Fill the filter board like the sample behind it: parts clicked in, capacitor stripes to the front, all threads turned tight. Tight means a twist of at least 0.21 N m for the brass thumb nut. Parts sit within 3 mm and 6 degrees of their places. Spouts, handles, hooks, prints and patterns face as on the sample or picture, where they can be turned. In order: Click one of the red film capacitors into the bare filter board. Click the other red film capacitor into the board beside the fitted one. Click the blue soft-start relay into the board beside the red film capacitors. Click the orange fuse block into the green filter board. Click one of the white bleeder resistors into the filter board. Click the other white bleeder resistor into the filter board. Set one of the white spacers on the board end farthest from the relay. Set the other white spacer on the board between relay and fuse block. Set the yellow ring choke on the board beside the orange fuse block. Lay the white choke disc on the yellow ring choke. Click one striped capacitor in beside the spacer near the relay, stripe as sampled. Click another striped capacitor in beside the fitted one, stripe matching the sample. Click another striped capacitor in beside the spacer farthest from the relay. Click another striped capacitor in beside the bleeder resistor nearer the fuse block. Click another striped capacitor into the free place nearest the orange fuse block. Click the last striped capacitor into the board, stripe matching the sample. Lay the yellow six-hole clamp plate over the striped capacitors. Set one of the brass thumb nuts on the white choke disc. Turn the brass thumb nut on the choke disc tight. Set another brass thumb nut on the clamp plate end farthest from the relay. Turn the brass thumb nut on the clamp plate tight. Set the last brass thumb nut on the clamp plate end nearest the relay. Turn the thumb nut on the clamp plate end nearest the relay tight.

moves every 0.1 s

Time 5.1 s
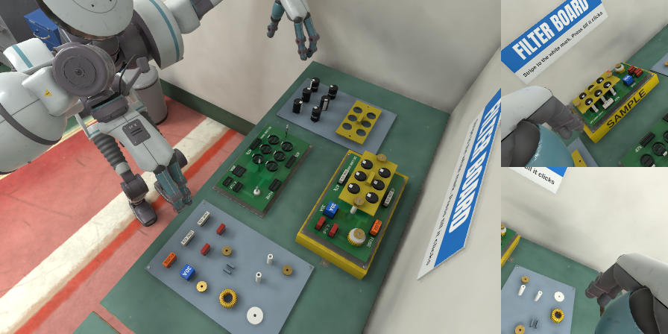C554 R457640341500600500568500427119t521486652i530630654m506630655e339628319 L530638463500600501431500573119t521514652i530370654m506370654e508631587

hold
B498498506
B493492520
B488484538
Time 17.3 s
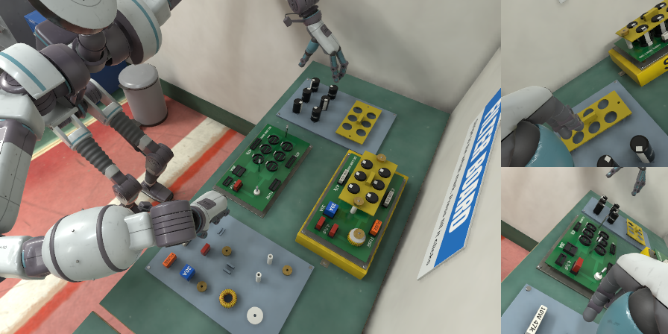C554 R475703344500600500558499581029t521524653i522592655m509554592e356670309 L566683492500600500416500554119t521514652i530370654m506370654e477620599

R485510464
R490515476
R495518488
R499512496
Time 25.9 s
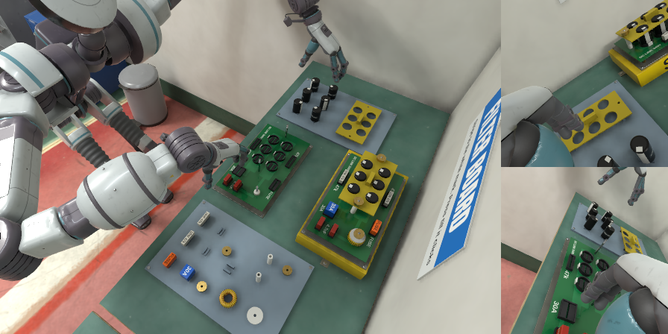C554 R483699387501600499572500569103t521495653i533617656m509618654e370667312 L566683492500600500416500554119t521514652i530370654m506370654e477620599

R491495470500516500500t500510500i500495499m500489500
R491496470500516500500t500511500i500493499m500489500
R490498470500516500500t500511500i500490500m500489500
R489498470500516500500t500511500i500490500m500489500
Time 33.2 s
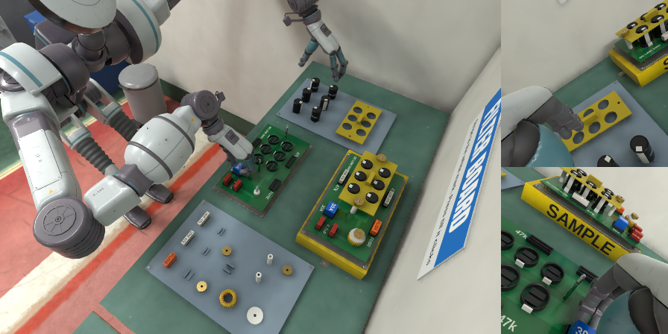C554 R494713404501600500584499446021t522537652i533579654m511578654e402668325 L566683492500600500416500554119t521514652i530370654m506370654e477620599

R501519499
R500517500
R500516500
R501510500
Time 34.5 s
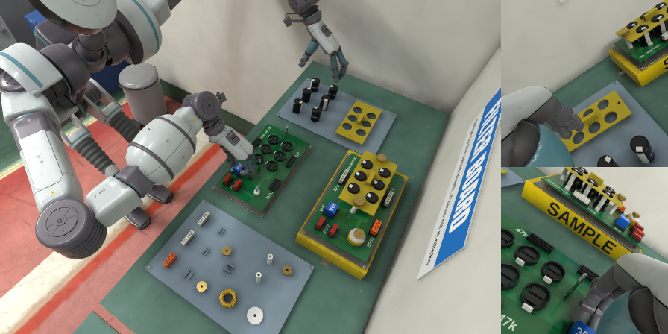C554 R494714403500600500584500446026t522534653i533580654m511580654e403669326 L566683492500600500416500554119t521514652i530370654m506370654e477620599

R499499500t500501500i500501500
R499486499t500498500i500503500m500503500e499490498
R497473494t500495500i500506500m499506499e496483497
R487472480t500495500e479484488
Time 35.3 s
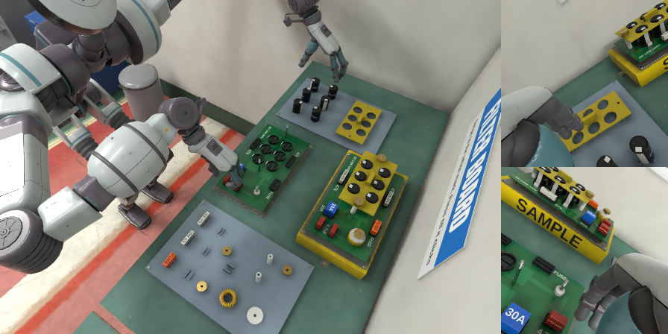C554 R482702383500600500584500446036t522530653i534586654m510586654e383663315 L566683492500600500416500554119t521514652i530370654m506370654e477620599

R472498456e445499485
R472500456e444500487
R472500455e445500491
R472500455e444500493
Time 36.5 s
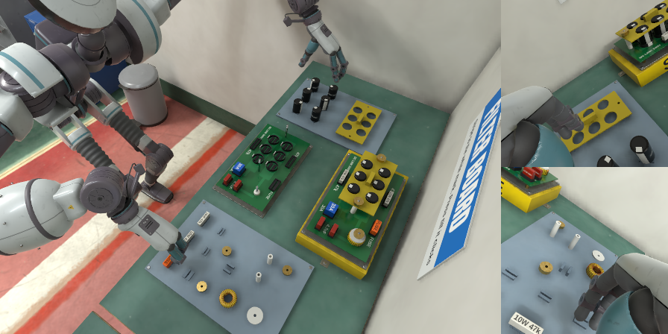C554 R448706329500600500584500446036t522530653i534586654m509586654e316663311 L566683492500600500416500554119t521514652i530370654m506370654e477620599

R494518490
R498512496
R500505499
hold
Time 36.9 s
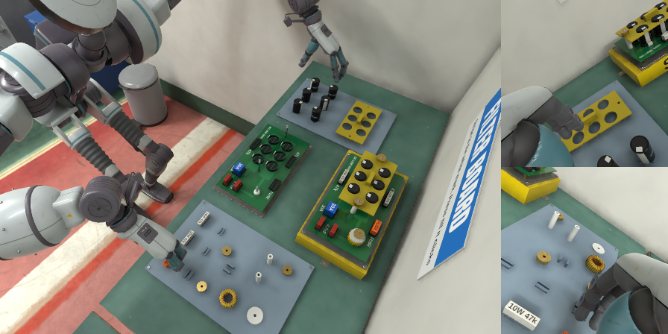C554 R447711327499600500584500446036t522530653i534586654m509586654e313664311 L566683492500600500416500554119t521514652i530370654m506370654e477619599

hold
R500506500i500499500m500499500
R499513500t500504500i500496500m500496500
R499515500
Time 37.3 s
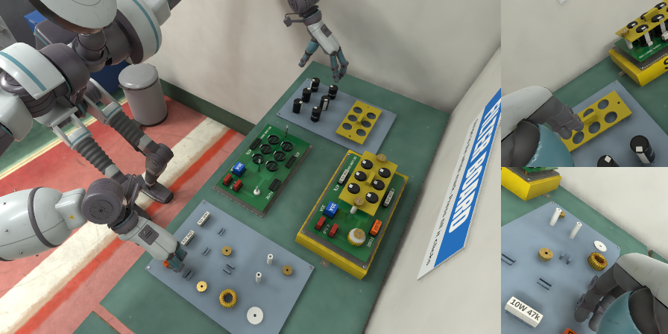C554 R447714327499600500584500446031t522532653i534583654m509584654e313665312 L566683492500600500416500554119t521514652i530370654m506370654e477619599

R500513500i500496500m500496500
R500509500t500503500i500496500m500496500
R500505500i500496500m500496500e500497500
Rt499503500i500496500m500496500
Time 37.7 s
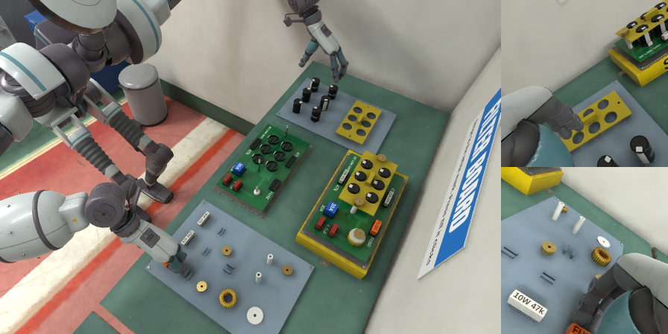C554 R447717327500600500584500446023t522535653i534578654m509579654e313665312 L566683492500600500416500554119t521514652i530370654m506370654e477619599

R500500500t499503500i500496500m500496500
Rt500503500i500496500m500496500
Rt500503500i500496500m500496500
Rt500503500i500496500m500496500
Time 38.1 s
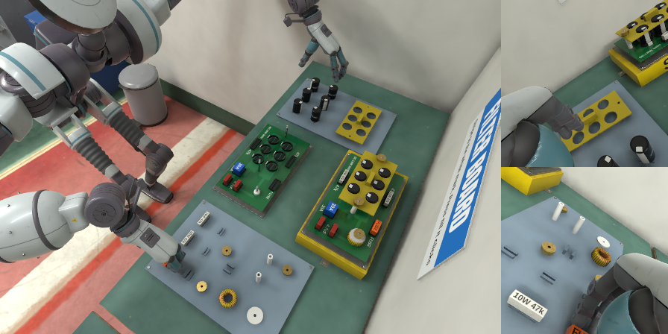C554 R447717327500600500584500446015t521539653i534574655m509574654e313665312 L566683492500600500416500554119t521514652i530370654m506370654e477619599

Rt500503500i500498500m500496500
Rt500505499i499497499m500498499
Rt502519494i498491497m499492496
R500498501t504531488i497485494m499486493
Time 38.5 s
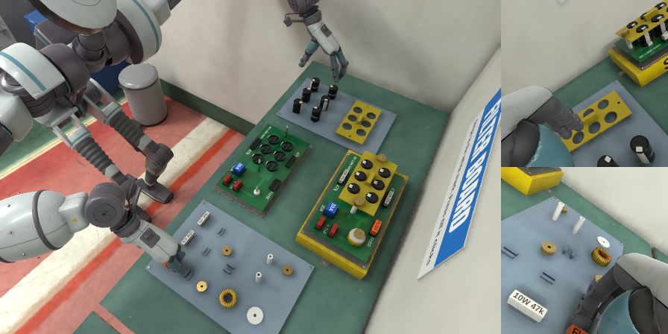C554 R447717327500600500584500446011t521541652i534573654m509573654e313665312 L566683492500600500416500554119t521514652i530370654m506370654e477619599

R502485502t504534486i497483493m499484492
R506472504i497481493m499483492
R517467512500500501500
R528470522
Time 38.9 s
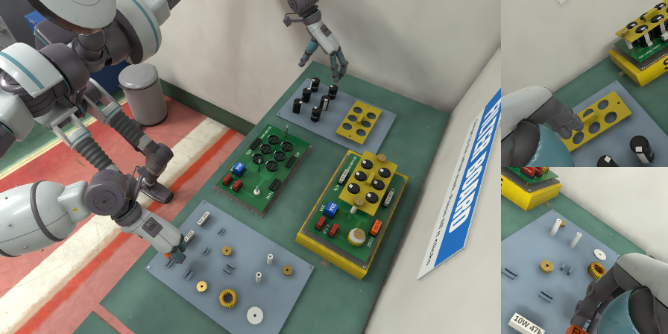C554 R452706331499600500584501446010t521542652i535572655m509573654e318663310 L566683492500600500416500554119t521514652i530370654m506370654e477619599

R537479529m498483491e553496492
R541488531501500501500e557496494
R542493532e559498497
R541496533500500501500e557500499
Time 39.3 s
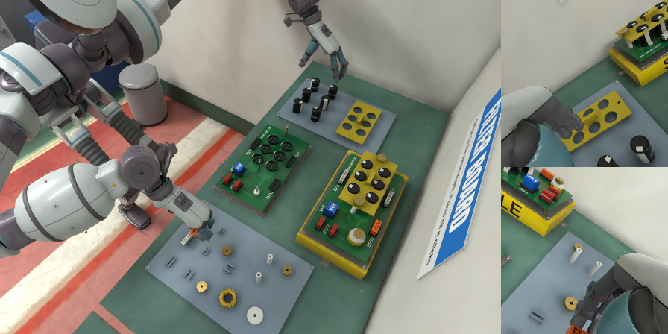C554 R469701345498600501584503446010t521542652i535572655m508573654e341662308 L566683492500600500416500554119t521514652i530370654m506370654e477619599

R541499533500500501500e559500503
R541500533e557500506
R541500532e554501508
R542500532501500500500e554500511
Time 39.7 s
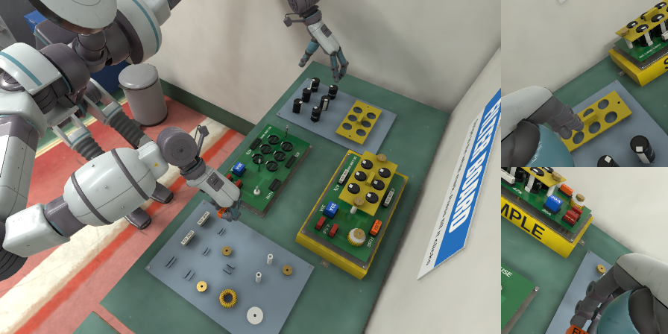C554 R486701359496600502584504446010t521542652i535572655m508573654e366662311 L566683492500600500416500554119t521514652i530370654m506370654e477619599

R541500533501500501500e553499513
R541500533e552498516
R541501533500500500500e551499519
R541501533500500500500e549500521
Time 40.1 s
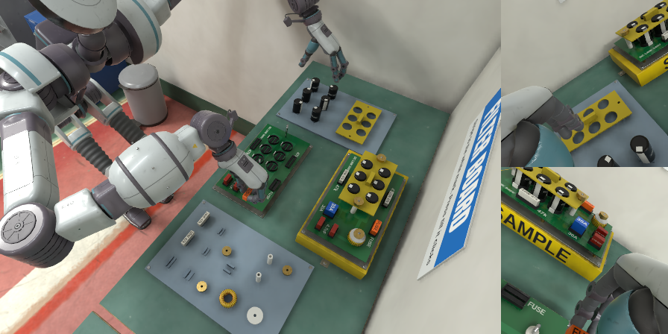C554 R504701374495600503584506446010t521542652i535572655m508573654e389661318 L566683492500600500416500554119t521514652i530370654m506370654e477619599

R541503532500500500500e546500522
R539505531500500500500e543501523
R535508528500500500500e537503522
R529510523e529505519
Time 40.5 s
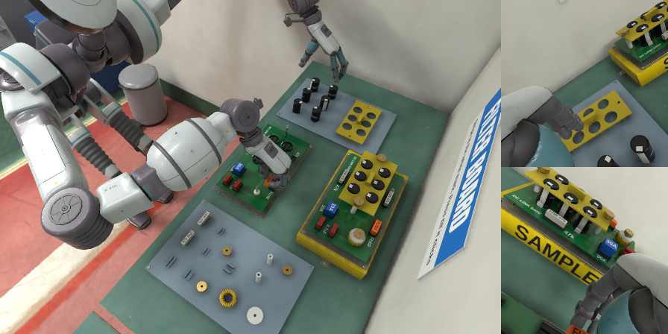C554 R520704387493600503584507446010t521542652i535572655m508573654e408662329 L566683492500600500416500554119t521514652i530370654m506370654e477619599

R519515515e517507512
R509518507501500500500
R503512502
hold
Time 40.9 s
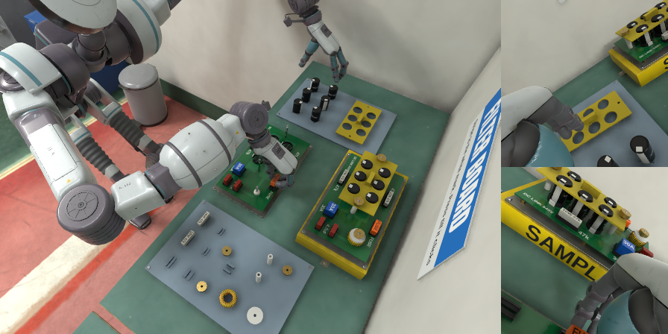C554 R524709390493600504584508446010t521542652i535572655m508573654e414665333 L566683492500600500416500554119t521514652i530370654m506370654e477619599

hold
hold
R499505500499502497500
R499509500498505496500
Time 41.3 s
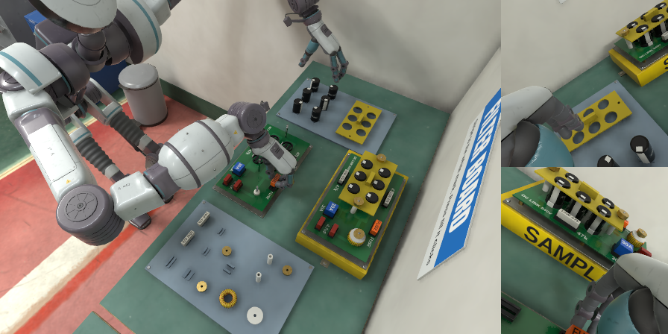C554 R524710390496600503583505444010t521542652i535572655m508573654e413665332 L566683492500600500416500554119t521514652i530370654m506370654e477619599

R499511500
R499510501500501499500
R499511500
R500511500
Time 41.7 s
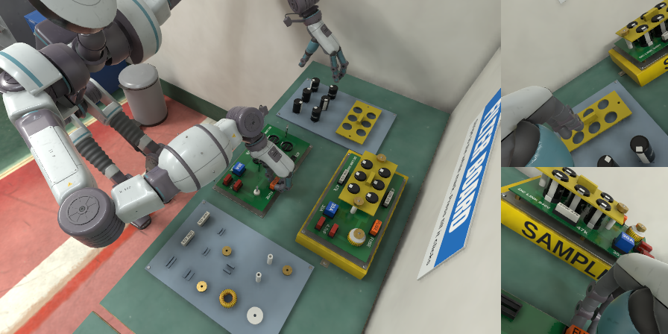C554 R524714390498600503581503442010t521542652i535572655m508572654e413668332 L566683492500600500416500554119t521514652i530370654m506370654e477619599

R500513500
R500517500
Re500503500
R500515500
